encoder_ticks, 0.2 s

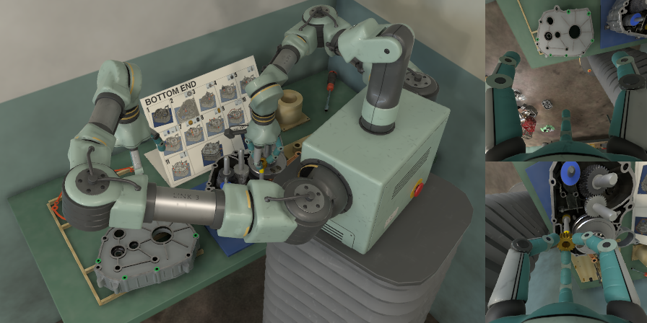R joints 90 26 -101 128 -127 98 -41, 359 -75 235, 0 0 -100, 39 -92 0, 24, tips 0 -20 146, 17 10 146, -18 10 146. L joints 110 50 -96 107 -115 117 -72, 465 261 402, 0 0 -100, 0 -100 0, 142, tips 0 82 147, 71 -41 147, -71 -41 147. Torso joints 466. Base. Camera -295 785 1295, 46 -54 -70, -76 -65 0
3069,2345,903,3500,600,3167,1582,24,0,-20,146,17,10,146,-18,10,146,3296,2615,958,3266,745,3375,1232,142,0,82,147,71,-41,147,-71,-41,147,466,0,0,2048

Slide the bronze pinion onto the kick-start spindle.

3049,2344,888,3494,576,3154,1587,9,0,-11,143,4,2,140,-5,3,140,3295,2615,958,3265,745,3375,1231,142,0,82,147,71,-41,147,-71,-41,147,467,0,0,2048
